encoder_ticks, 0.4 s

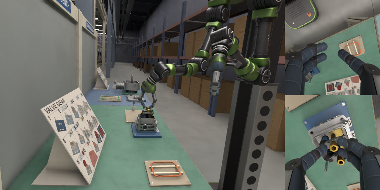R joints -31 17 73 -33 -65 -124, 570 9 153, 0 -1 -100, -95 31 0, 18, tips 0 -18 145, 12 18 147, -12 17 146. L joints 22 -13 136 -23 -90 -149, 360 382 320, 0 0 -100, 50 87 0, 20, tips 0 19 145, 12 -18 146, -12 -18 147. Torso joints 838. Base. Camera 756 1094 437, -14 -97 -19, -99 13 6
1696,2245,2877,1678,1305,637,18,0,-18,145,12,18,147,-12,17,146,2299,1903,3598,1782,1027,351,20,0,19,145,12,-18,146,-12,-18,147,838,0,0,2048

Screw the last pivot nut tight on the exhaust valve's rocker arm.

1696,2244,2879,1679,1308,637,9,0,-13,145,12,12,147,-12,13,146,2299,1903,3598,1782,1027,351,20,0,19,146,12,-18,146,-12,-18,147,838,0,0,2048
